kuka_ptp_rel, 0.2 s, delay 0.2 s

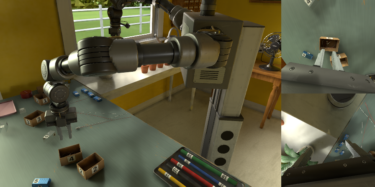R joints 127 41 -128 96 -76 26 139, 534 -375 341, 0 0 -100, 0 100 0, 110. L joints 94 29 -118 71 -66 11 -114, 614 320 129, 1 0 -100, -92 -39 0, 24. Torso joints 783. Base. Camera 250 924 654, 8 -89 -46, -100 -9 1

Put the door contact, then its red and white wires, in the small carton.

L: GRIP(45.0)
